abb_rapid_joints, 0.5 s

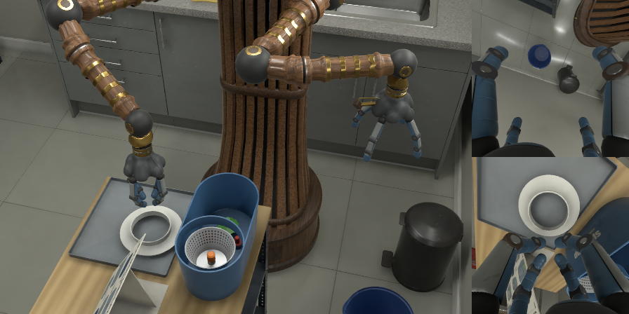R joints 45 98 -118 105 81 -54 -5, 707 -234 203, 18 3 -98, 35 93 10, 31, tips 0 -25 178, 25 0 179, 0 25 179, -25 0 179. L joints -27 88 90 132 -88 -92 -42, 444 480 348, 2 -1 -100, -47 -89 0, 195, tips 0 110 179, 110 0 179, 0 -110 179, -110 0 179. Torso joints 439. Base. Camera 1845 336 1638, -68 -17 -71, -21 98 -3
T_ROB_R: MoveAbsJ [44.6,98.2,-117.8,105.0,81.0,-54.2,-5.5], vmax, fine, tool0;
T_ROB_R: g_MoveTo 30.6;
T_ROB_R: Set_thumb [0.0,-25.3,178.4];
T_ROB_R: Set_index [25.2,-0.3,179.1];
T_ROB_R: Set_middle [0.2,24.9,178.6];
T_ROB_R: Set_ring [-25.3,-0.1,178.8];
T_ROB_L: MoveAbsJ [-27.2,88.2,89.7,131.9,-87.7,-92.2,-42.4], vmax, fine, tool0;
T_ROB_L: g_MoveTo 195.4;
T_ROB_L: Set_thumb [0.0,109.8,178.8];
T_ROB_L: Set_index [109.8,0.0,178.8];
T_ROB_L: Set_middle [0.0,-109.8,178.8];
T_ROB_L: Set_ring [-109.8,0.0,178.8];
Set_torso [439.4];
Set_base [0.0,0.0,0.0];

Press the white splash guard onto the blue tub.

T_ROB_R: MoveAbsJ [40.9,92.2,-121.4,94.0,89.9,-58.4,-16.6], vmax, fine, tool0;
T_ROB_R: g_MoveTo 30.4;
T_ROB_R: Set_index [25.5,-0.3,179.2];
T_ROB_R: Set_middle [0.2,25.1,178.6];
T_ROB_R: Set_ring [-24.9,-0.1,178.9];
T_ROB_L: MoveAbsJ [-27.2,88.0,90.2,132.0,-87.2,-92.0,-42.5], vmax, fine, tool0;
Set_torso [443.2];
Set_base [0.0,-0.1,0.0];
